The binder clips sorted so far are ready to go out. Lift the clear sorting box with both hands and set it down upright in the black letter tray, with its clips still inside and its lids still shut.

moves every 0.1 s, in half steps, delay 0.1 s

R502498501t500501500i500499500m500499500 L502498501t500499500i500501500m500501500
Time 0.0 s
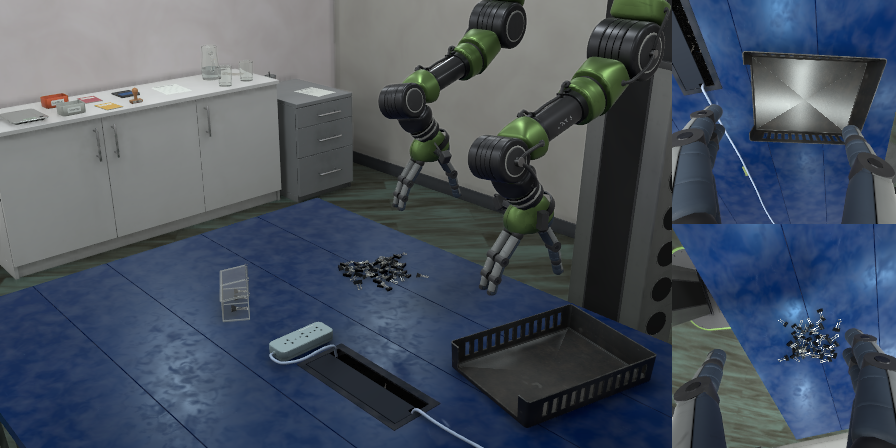C523 R551653648500600500409500458126t500425646i512574647m488574647e594568697 L581653550500600500591500542126t500575645i512426647m488426647e629564591

R496494502494498506500t500509500i500491500m500491500 L497492505494498506500t500491500i500509500m500509500
R489486502483496511500t500512500i500488500m500488500 L491484511486496514500t500488500i500512500m500512500
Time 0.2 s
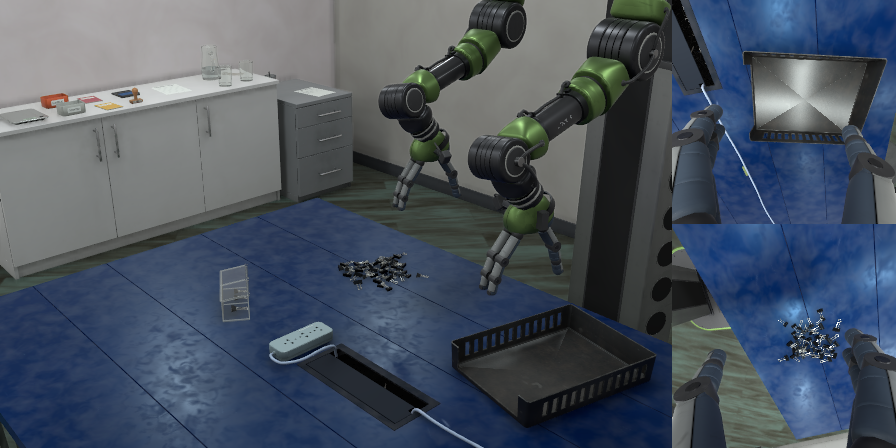C523 R551653648500600500409500458126t500426646i512573647m488573647e594568697 L581653550500600500591500542126t500574646i512427647m488427647e629564591

R479474503469494521500t500511500i500489500m500489500 L481470518471494526500t500489500i500511500m500511500
R469458503456490530500t500502500i500501500m500501500 L470454523460490538500t500498500i500500499m500500499
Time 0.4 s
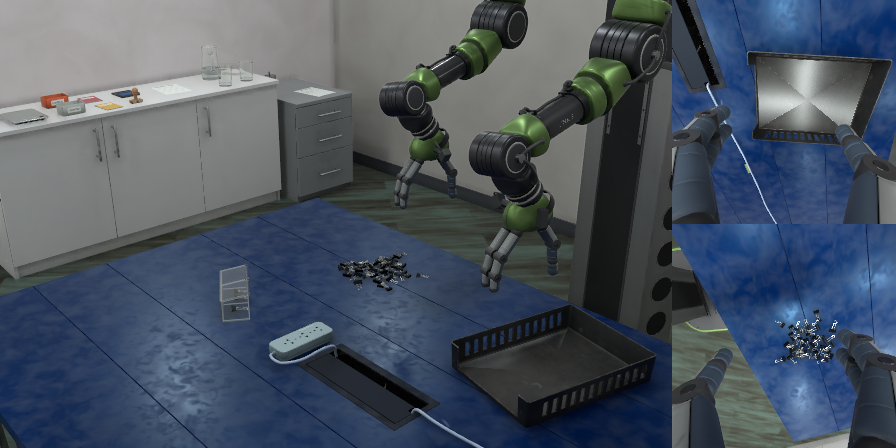C523 R550652648497600496410496457112t500435646i512564647m488564647e595568698 L580652550496600496590505543113t500566646i512436647m488436647e631565593

R456444504446484541500t500511501i500492501m500492501 L457436532451484549500t500489501i500508501m500508501
R442430504441478549500t500503500i500497500m500497500 L444420537449478555500t500497500i500504500m500504500
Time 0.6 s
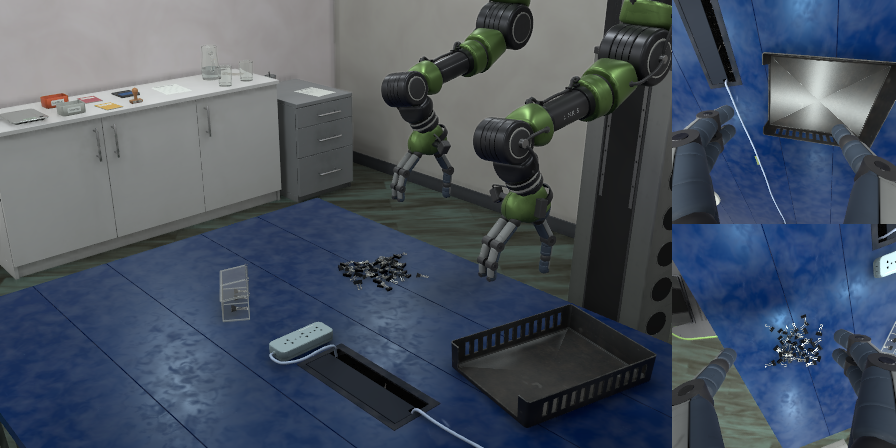C523 R547649647489598484412483456110t500437646i512563647m488563647e599569703 L578649552487598485588519544110t500564646i512437647m488437647e637567599

R427418502442470555500t500503499i500497499m500497499 L431408543453470560500t500490501i500509501m500509501
R416412499447462561500t500501500i500500499m500500499 L420400545461464563500t500476500i500519501m500519501
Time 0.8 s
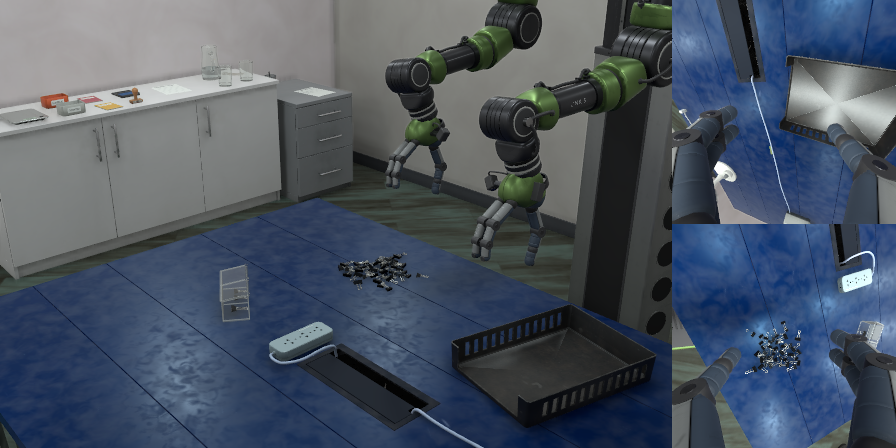C523 R542644647478592467418465455099t500442646i512558648m488558648e606570709 L573642554474592470581538545099t500558646i512442647m488442647e645570605

R408408497455456564500t500517501i500489501m500489501 L414398546471458562500t500495500i500504500m500504500
R405406494463452567500t500500499i500500499m500500499 L410396548479454563500t500508499i500495499m500495499
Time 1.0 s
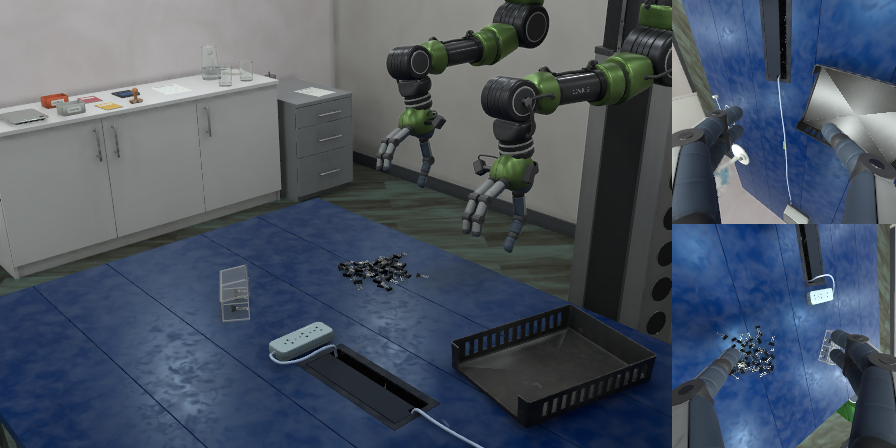C523 R535637647469582451430446454100t500442646i512559647m488559647e611571713 L566634558463582457568556547078t500546647i512451648m488451648e651570610

R403406493473448566500t500496499i500501500m500501500 L407396549489450563500
R402406495483444568500i500505499m500505499 L407396549498448564500
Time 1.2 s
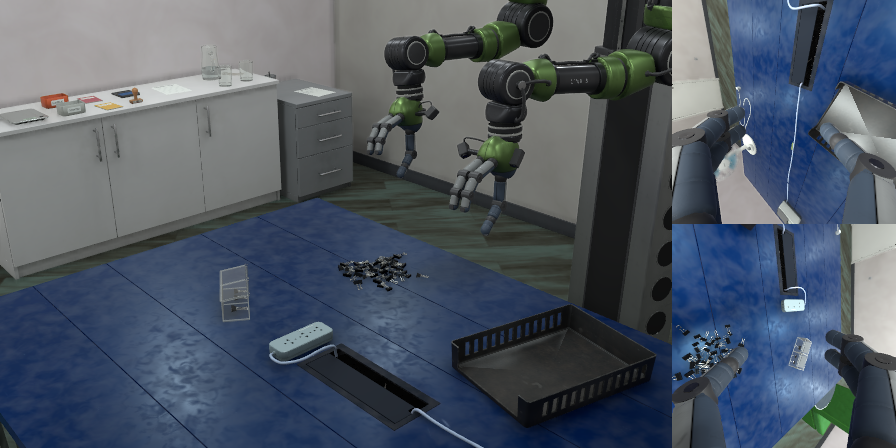C523 R527629646462570439447430452090t500448646i512555647m488555647e613571715 L559626561456573447552569551090t500553647i512447647m488447647e654571612

R402408495492442569500 L405396549508446560500t500503499
R401410494499440569500 L405400549516444559500
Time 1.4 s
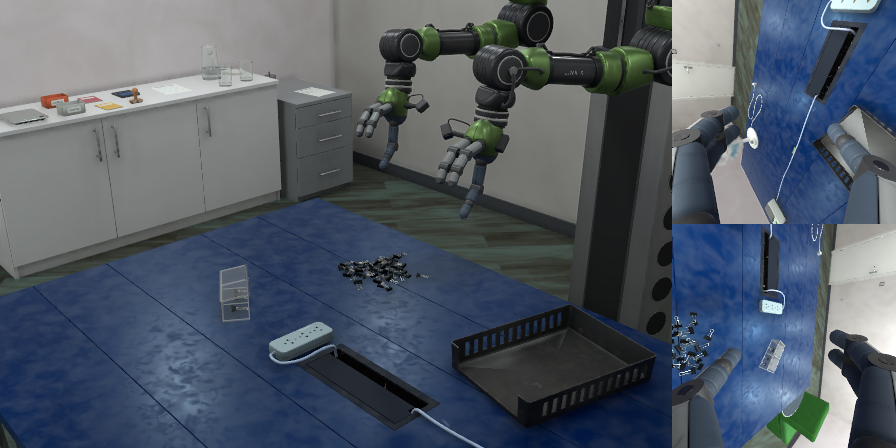C523 R520622645461560430468420449099t500442646i512558647m488558647e613571714 L551618564452564440532576557099t500559646i512443647m488443647e655571612

R401414494508440568500 L404402547524444557500
R399416493513440567500 L404406547531444554500
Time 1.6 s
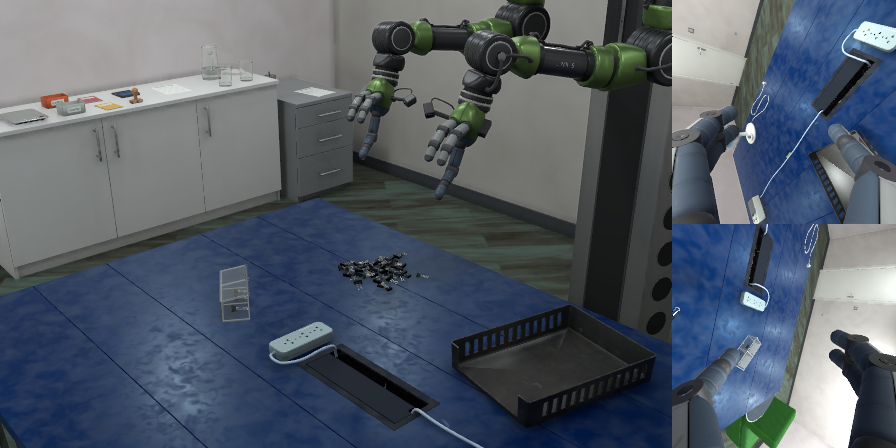C523 R512614644462552424492416447100t500441646i512558647m488558647e611571713 L543610568452559435510577563100t500559646i512442647m488442647e653571612

R402418492520440564500 L405408545536444551500
R403420490525440563500 L405412545541446547500
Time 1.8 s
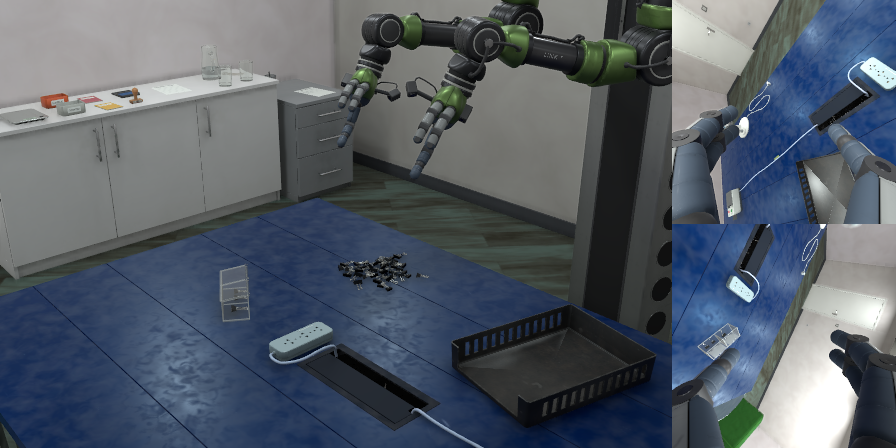C523 R504608644466548419516419444100t500441646i512558647m488558647e607571712 L536603571453558433489571569100t500559646i512442647m488442647e649570611

R405422492531442562500 L408414544546446543500
R405426492537442560500 L408418544550446541500
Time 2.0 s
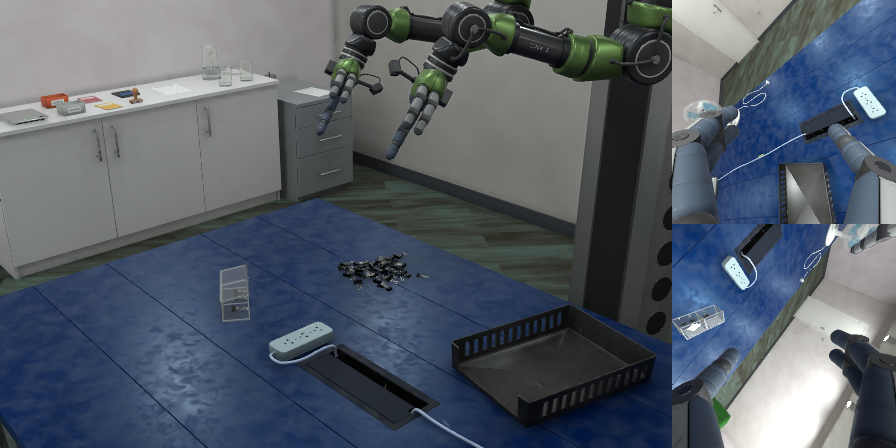C523 R494600642473549417544430444100t500441646i512558647m488558647e598570708 L526594576457560433466558574100t500559646i512442647m488442647e640569611

R405428492542444557500 L408420544555446537500
R403430490545444554500 L407424542558448532500
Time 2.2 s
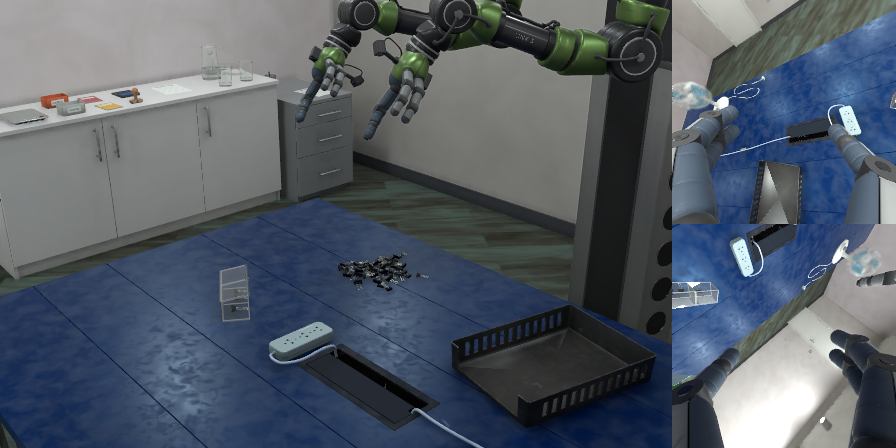C523 R488596642476552418558440445100t500441646i512558647m488558647e595569707 L521589578459564435453547575100t500559646i512442647m488442647e637568611

R404432489548444551500 L406424540562448527500
R402434488553444547500 L406428540565448522500
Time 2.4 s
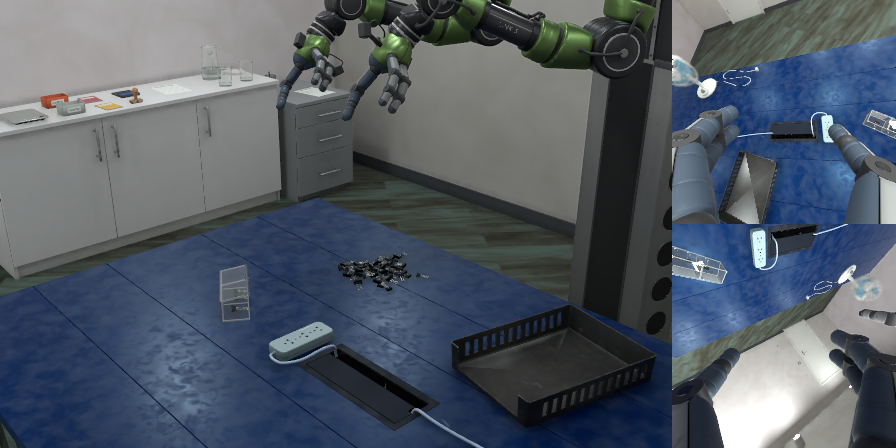C523 R481591641480559422574457449100t500441646i512558647m488558647e587567705 L513584582463571440439530573100t500559646i512442647m488442647e629566610

R402438488555444544500 L406432540567448516500
R403440486558444539500 L407436542567448511500
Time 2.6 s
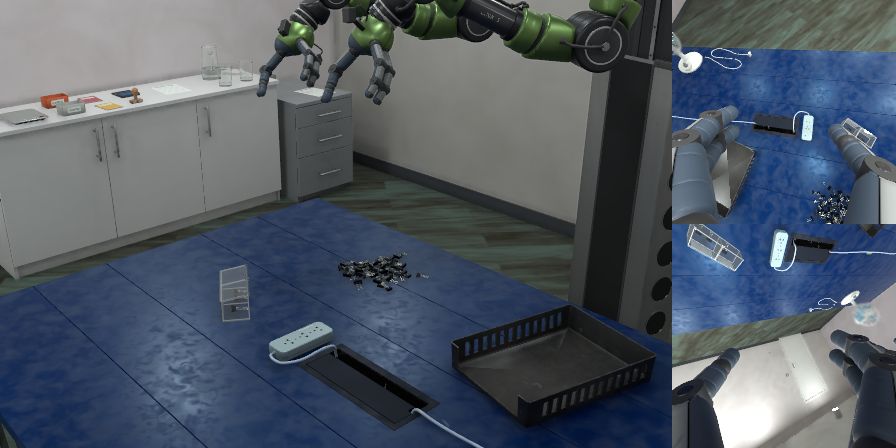C523 R471585640484570430588478458100t500441646i512558647m488558647e575563700 L504577586467580450425510566100t500559646i512442647m488442647e616561609

R403446486562442534500 L406442540567448504500
R403450486564442531500 L407446539569448498500
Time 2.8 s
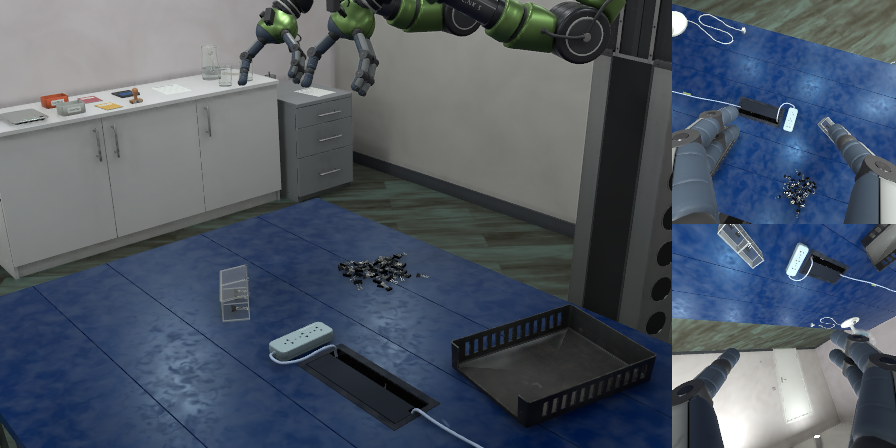C523 R463581639488579440595493471100t500441646i512558647m488558647e566558697 L496573589472588461417498555100t500559646i512442647m488442647e607556609

R408456487565444522500 L411454537567448490500
R413464486563448513500 L416460533563450482500
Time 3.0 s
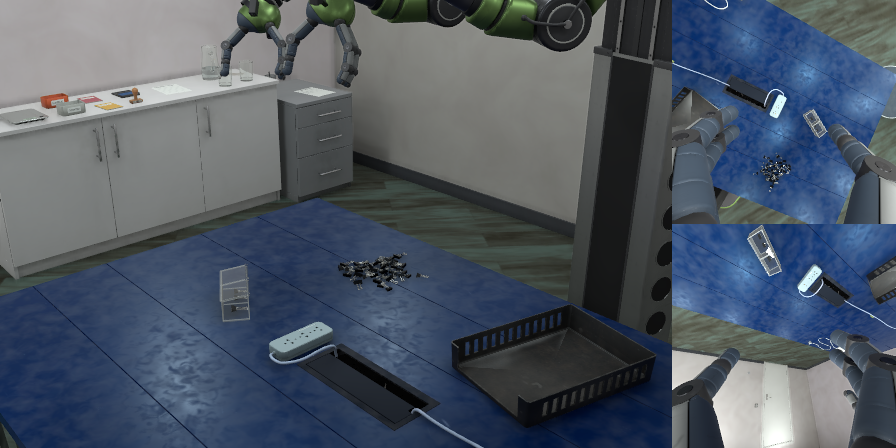C523 R457579639489585449598501482100t500441646i512558647m488558647e562555695 L491570592477593471411492545100t500559646i512442647m488442647e603553608

R427472487554454505500 L428470529554458476500
R442480490546462499500 L441478523544466477500
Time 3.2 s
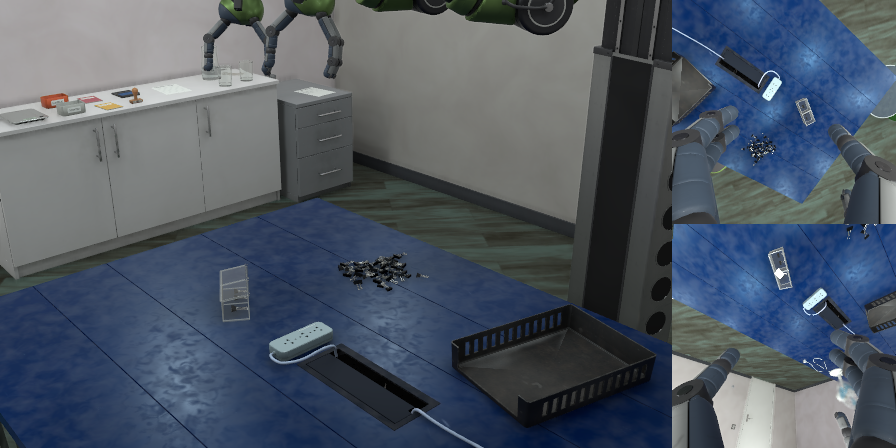C523 R450577638493593463600506497100t500441646i512558647m488558647e553547690 L484568595485598485405490531100t500559646i512442647m488442647e593545607

R463486494533474498500 L463486516531476482500
L482492509517486489500
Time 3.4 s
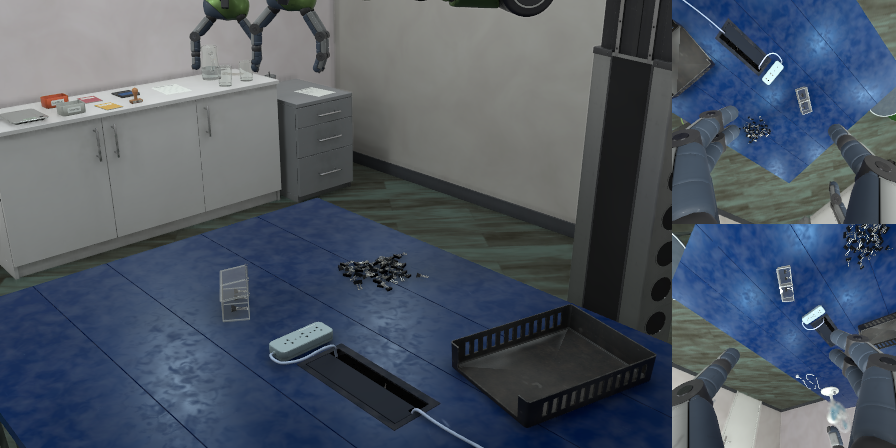C523 R444575637497597476599505509100t500441646i512558647m488558647e543536685 L478566597494600498402494520100t500559646i512442647m488442647e583534605

R498494499507494500500
hold
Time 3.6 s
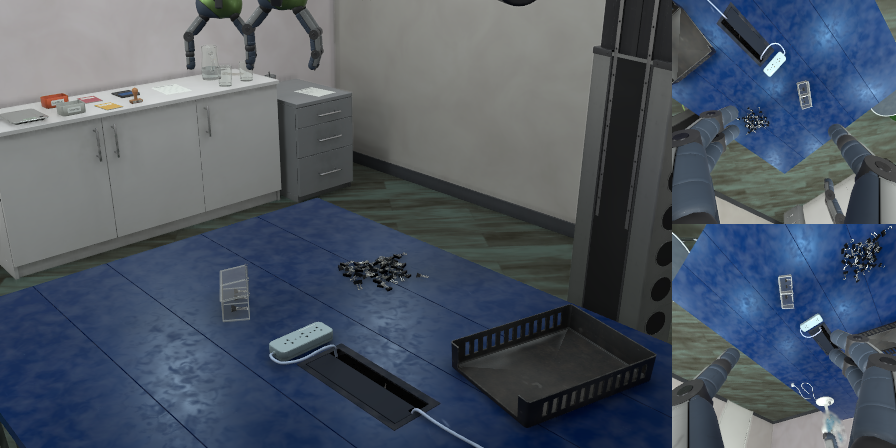C523 R444575637498598480599504512100t500441646i512558647m488558647e542534684 L477566598496600500402496517100t500559646i512442647m488442647e581531604

hold
hold
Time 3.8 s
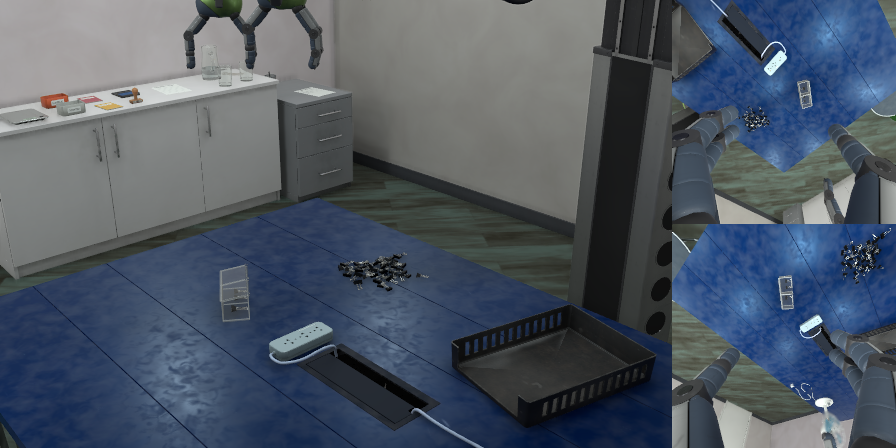C523 R444575637498598479599505512100t500441646i512558647m488558647e542534684 L477566598496600501402496517100t500559646i512442647m488442647e581531604

hold
hold
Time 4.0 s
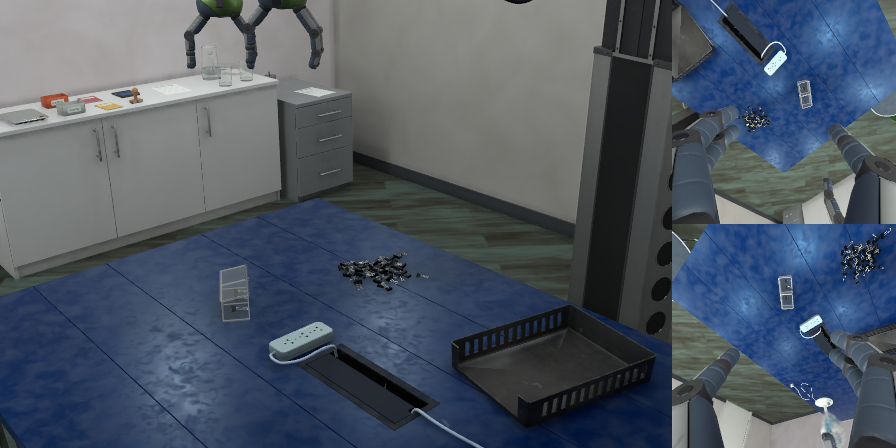C523 R444575637498598479599505512100t500441646i512558647m488558647e542534684 L477566598496600500402496517100t500559646i512442647m488442647e581531604

hold
R506496499 L507496500
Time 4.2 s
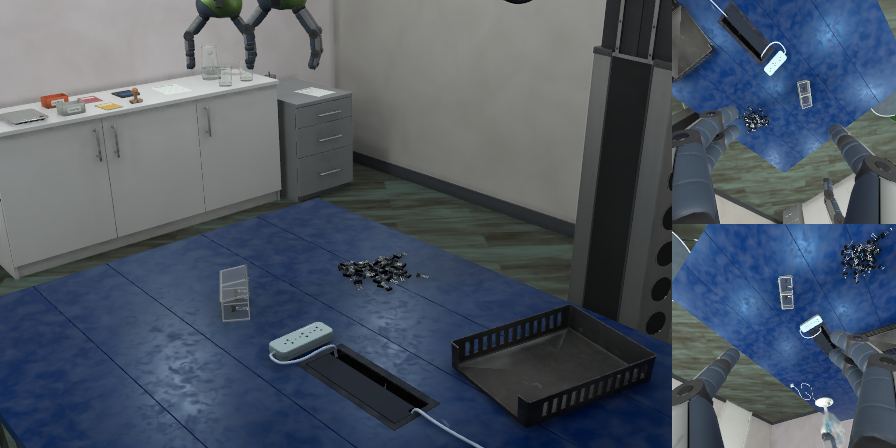C523 R444575637498598479599505512100t500441646i512558647m488558647e542534684 L477566598496600501402496517100t500559646i512442647m488442647e581531604

L508496498
hold
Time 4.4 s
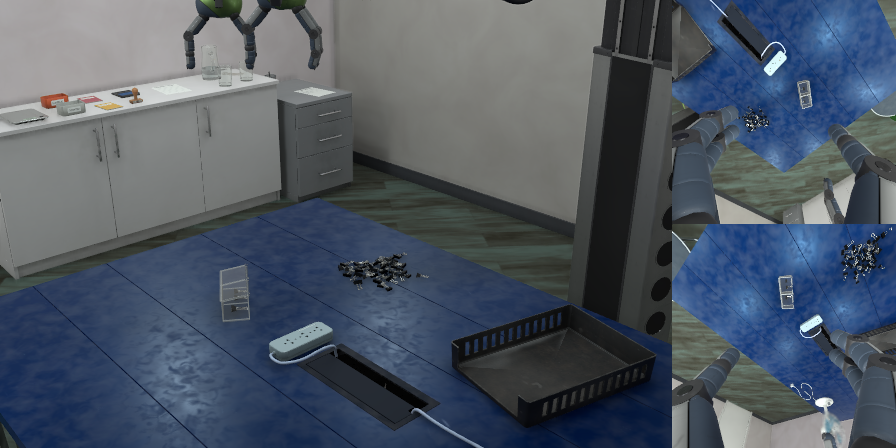C523 R444575637498598479599505512100t500441646i512558647m488558647e542534684 L477566598496600500402496517100t500559646i512442647m488442647e581532604

R504496501
hold
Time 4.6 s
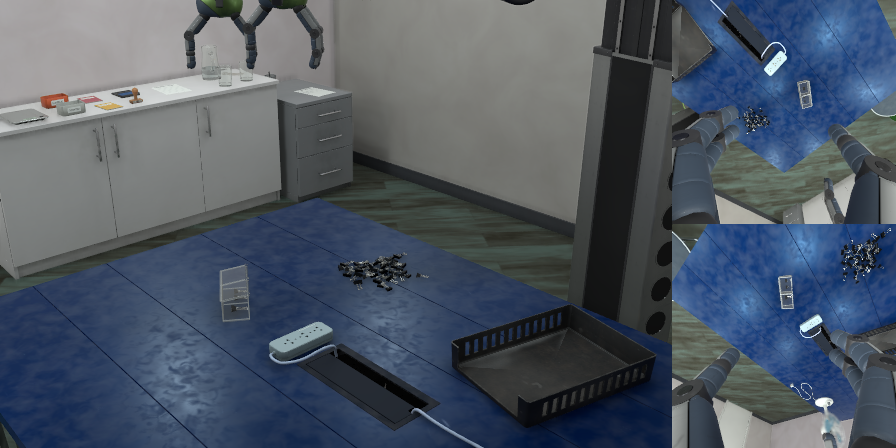C523 R444575637498598479599505512100t500441646i512558647m488558647e542534684 L478566598496600500402496517100t500559646i512442647m488442647e582532604

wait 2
R504502501 L504502501
R504508501e495504497 L504508501e494502498
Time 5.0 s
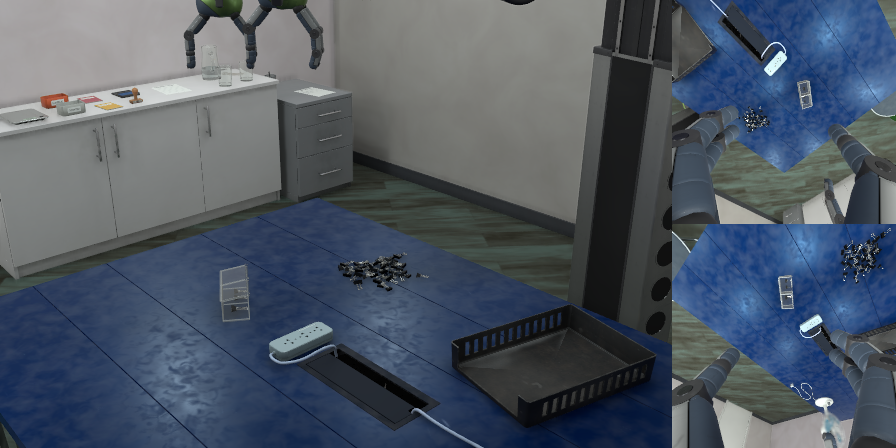C523 R444575637498598479599505512100t500441646i512558647m488558647e542534684 L478566598496600500402496517100t500559646i512442647m488442647e582532604

R504516501e495512497 L504516501e494512498
R504526501e495522497 L504526501e494522498
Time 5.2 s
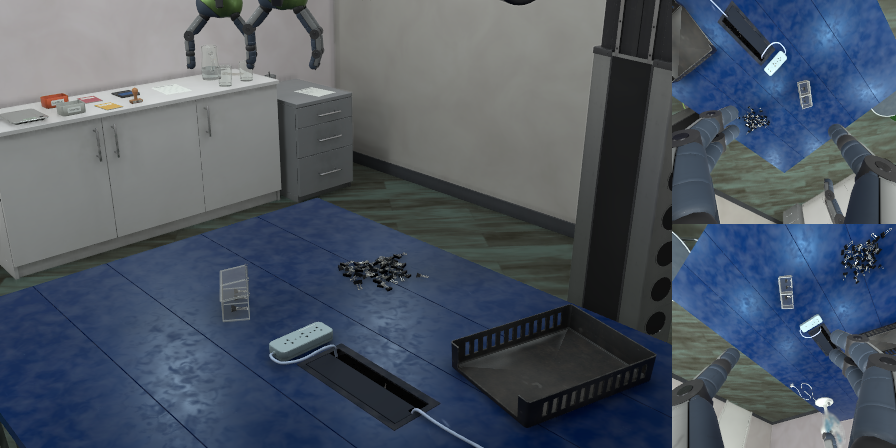C523 R444575637498598479599505512100t500441646i512558647m488558647e542534684 L478566598496600500402496517100t500559646i512442647m488442647e582532604

R503534499e495530497 L503534499e494530498
R503542499e495538497 L503542499e494538498
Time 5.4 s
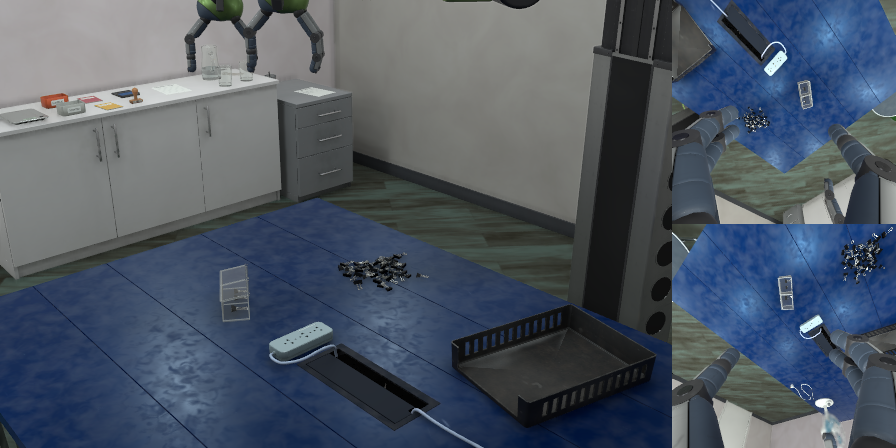C523 R444578637498598479599505512100t500441646i512558647m488558647e542538684 L478569598496600500402496517100t500559646i512442647m488442647e582535604

R503550499e495546497 L503552499e495544497
R503558499e497550498 L503558499e497550498
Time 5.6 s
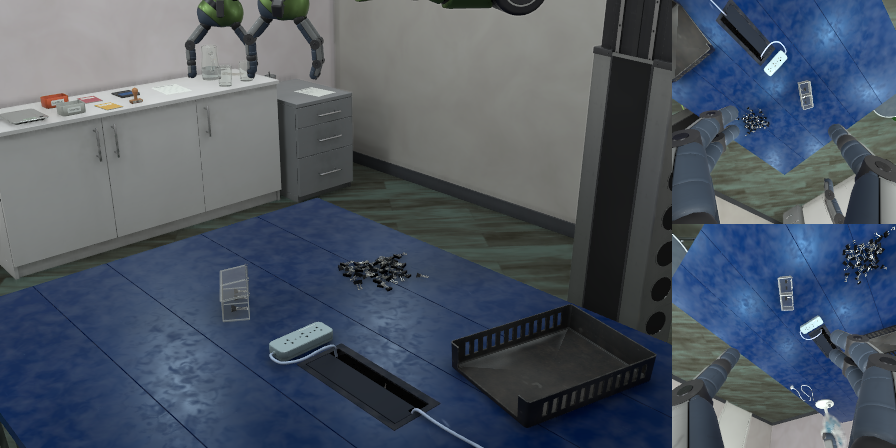C523 R444581637498598479599505512100t500441646i512558647m488558647e542541684 L478572598496600500402496517100t500559646i512442647m488442647e582539604

R504566501e497552498 L504566501e497554498
R504566501e497552498 L504566501e497552498
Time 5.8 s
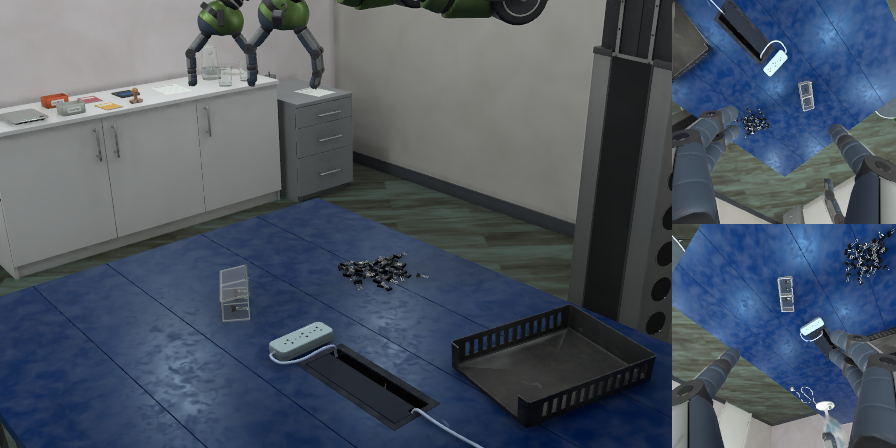C523 R444585637498598479599505512100t500441646i512558647m488558647e542544684 L477576598496600500402496517100t500559646i512442647m488442647e582541604

R504560501e497550498 L504560501e497550498
R503554499e495548497 L503554499e495548497
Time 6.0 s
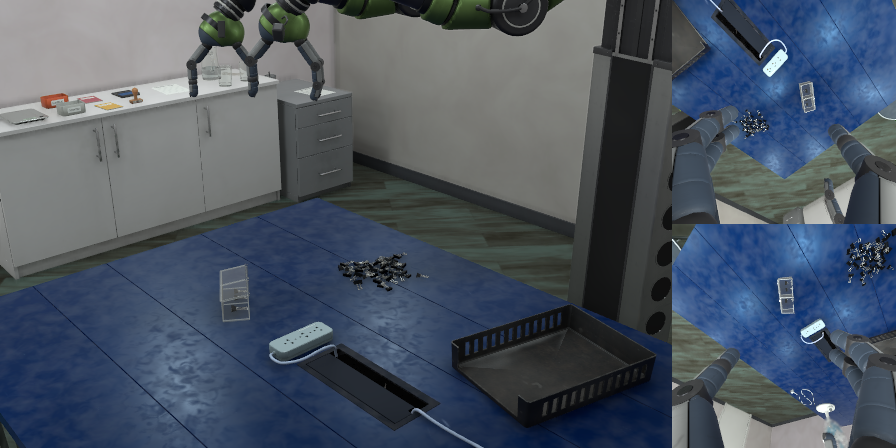C523 R444590637498598479599505512100t500441646i512558647m488558647e542548684 L478582598496600500402496517100t500559646i512442647m488442647e582546604

R503552499e495548497 L503552499e495548497
R503552499e495550497 L503554499e495550497
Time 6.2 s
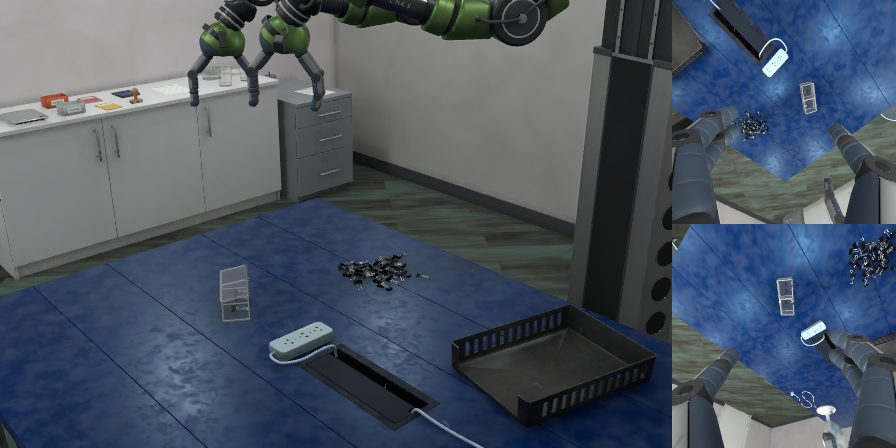C523 R444595637498598479599505512100t500441646i512558647m488558647e542553684 L478586598496600500402496517100t500559646i512442647m488442647e582550604

R504554501e495552497 L503554499e495550497
R504556501e497552498 L503556499e495552497
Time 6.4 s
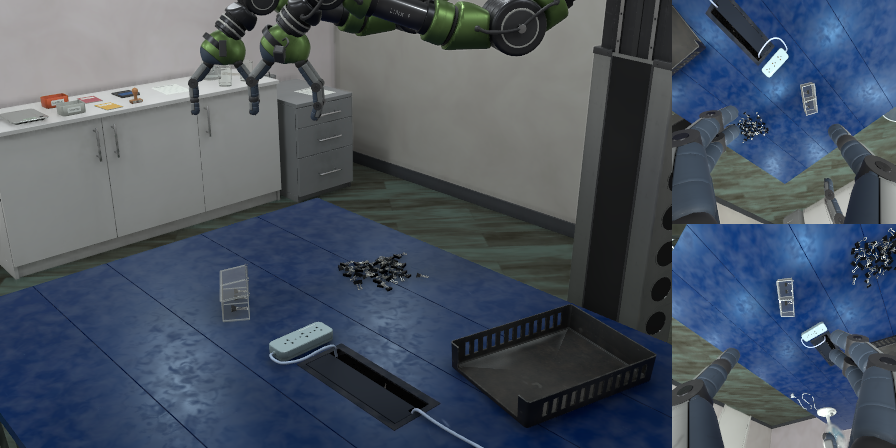C523 R444599637498598479599505512100t500441646i512558647m488558647e542557684 L478590598496600500402496517100t500559646i512442647m488442647e582555604

R504554501e495552497 L504554501e495552497
R503556499e495552497 L504556501e497552498
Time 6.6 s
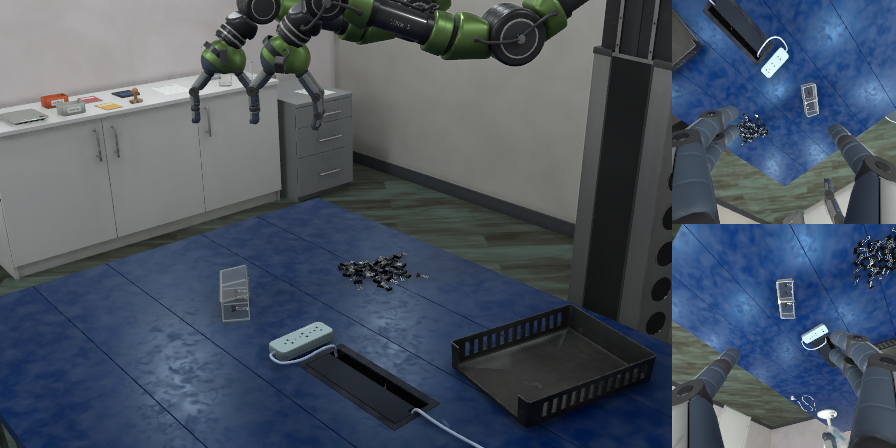C523 R444604637498598479599505512100t500441646i512558647m488558647e542562684 L477595598496600500402496517100t500559646i512442647m488442647e582559604

R503554499e495550497 L504556501e497552498
R503552499e495550497 L503554499e495550497
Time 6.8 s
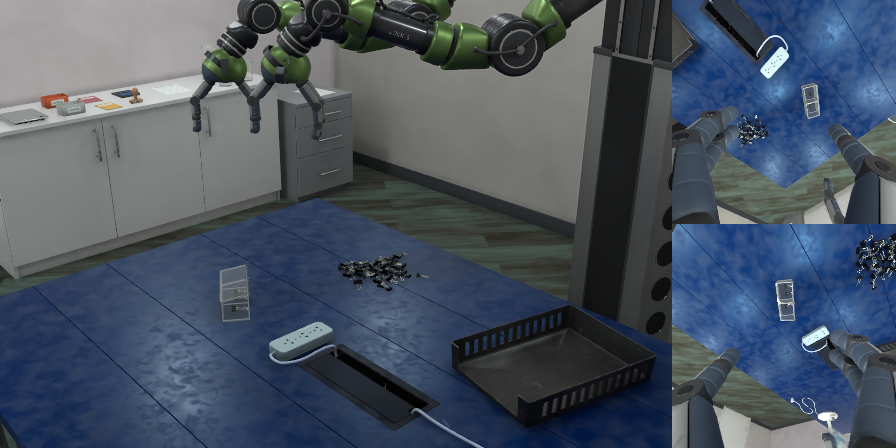C523 R444608637498598479599505512100t500441646i512558647m488558647e542566684 L478599598496600500402496517100t500559646i512442647m488442647e582564604

R504554501e497550498 L503556499e495550497
R504554501e497550498 L503556499e495550497
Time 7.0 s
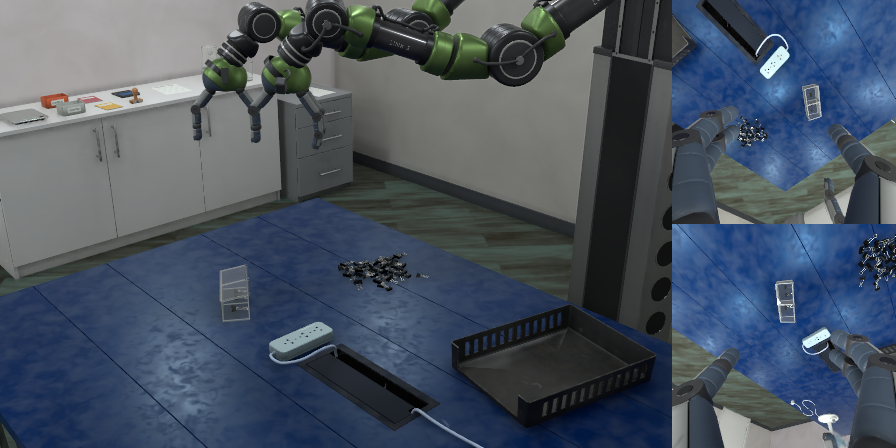C523 R444613637498598479599505512100t500441646i512558647m488558647e542571684 L478604598496600500402496517100t500559646i512442647m488442647e582568604

R504556501e497550498 L504556498e497550498
R503554499e495548497 L506554499e497550498
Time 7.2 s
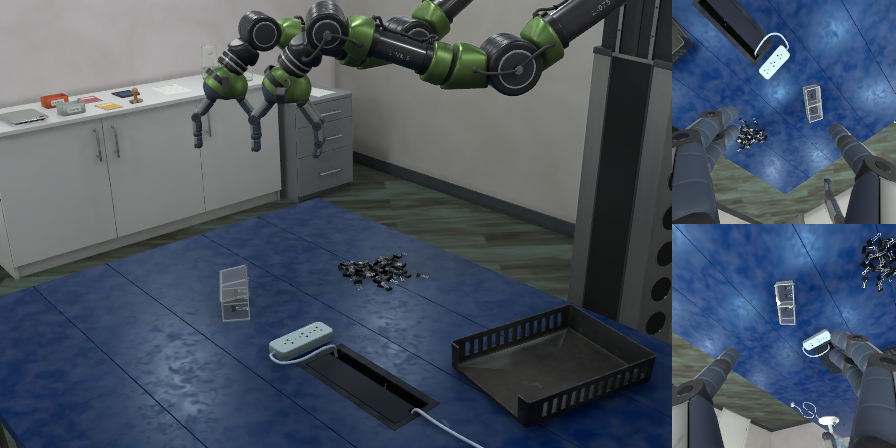C523 R444617637498598479599505512100t500441646i512558647m488558647e542575684 L477608598496600500402496517100t500559646i512442647m488442647e582573604

R503550499e495548497 L504550501e495548497
R503550499e495548497 L504550501e494548498
